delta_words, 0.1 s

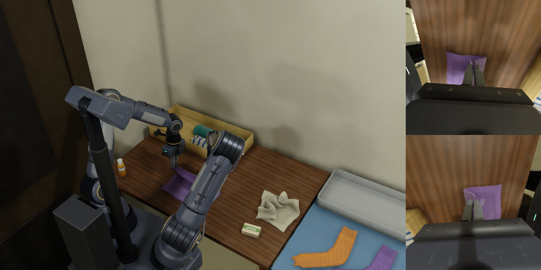R -17 1296 1288, -7 99 -10, -57 -12 -81, 3. L -197 1294 1408, -7 99 -9, 57 12 82, 4. Base. Camera 1376, -3 63 78, 100 5 0

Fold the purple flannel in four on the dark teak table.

R right 7 up 4 away 9 tipaway 1 tipright 1 close 3 L right 7 up 5 away 10 tipaway 1 close 1 B500500500
